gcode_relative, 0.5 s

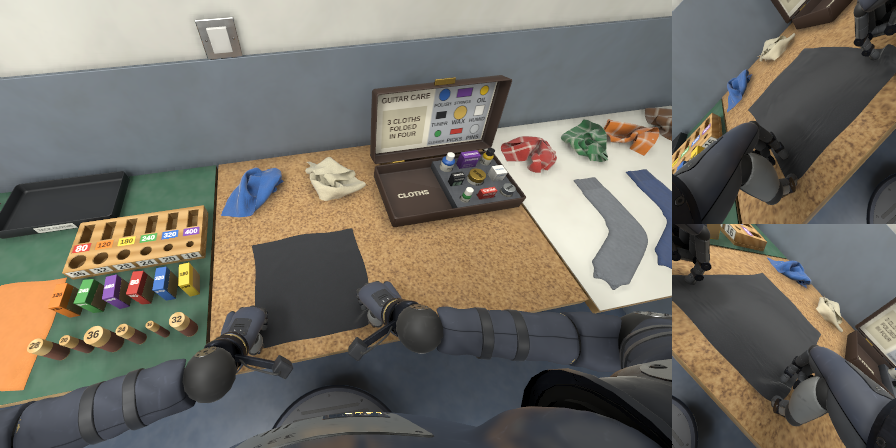R 331 -115 14, 0 1 -100, 95 30 0, 10, tips 15 30 124, 15 66 124, 7 43 71, -9 40 62, -21 39 56. L 315 128 14, 0 0 -100, -98 19 0, 14, tips 15 -26 123, 16 -67 125, 7 -43 73, -10 -40 65, -21 -39 58. Base. Head -8 55. Camera 121 -10 691, 57 -8 -82, -14 -99 0

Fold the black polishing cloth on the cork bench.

T1 G91 G1 X-0.1 Y0.0 Z0.5 A0.0 B0.0 C0.0 S14.3
T1 M100 (thumb) -0.2 2.5 -0.3
T1 M100 (index) 0.2 -3.2 -0.3
T1 M100 (middle) 0.1 -0.3 -0.1
T1 M100 (ring) 0.1 0.8 -0.8
T1 M100 (little) -0.3 0.2 0.6
T2 G91 G1 X0.0 Y0.0 Z0.0 A0.0 B0.0 C0.0 S0.0
T2 M100 (thumb) 0.3 -8.2 -1.0
T2 M100 (index) 0.8 7.4 -1.0
T2 M100 (middle) 0.1 0.0 -2.5
T2 M100 (ring) 0.1 0.1 -2.4
T2 M100 (little) 0.6 0.0 -1.2
